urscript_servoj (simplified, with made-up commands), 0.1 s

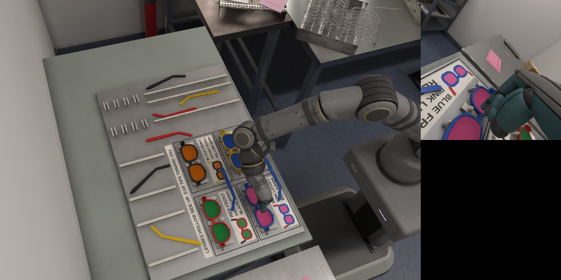R joints 18 49 -2 82 46 76 -133, 495 -24 44, 0 17 -99, 0 99 17, 0, tips 18 37 68, 14 40 105, 5 37 62. Torso joints 568. Base. Camera 864 303 1088, -25 -46 -85, -93 35 9
servoj([0.3201, 0.8522, -0.0338, 1.4241, 0.8107, 1.3274, -2.3158])
rq_move(255)
set_thumb([0.018, 0.037, 0.068])
set_index([0.014, 0.040, 0.105])
set_middle([0.005, 0.037, 0.062])
set_torso([0.568])
set_base([0.000, 0.000, 0.0000])

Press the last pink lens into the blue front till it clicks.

servoj([0.3783, 0.9064, -0.0554, 1.3339, 0.7838, 1.3958, -2.3419])
set_thumb([0.018, 0.038, 0.068])
set_index([0.014, 0.041, 0.105])
set_base([0.000, 0.000, 0.0001])
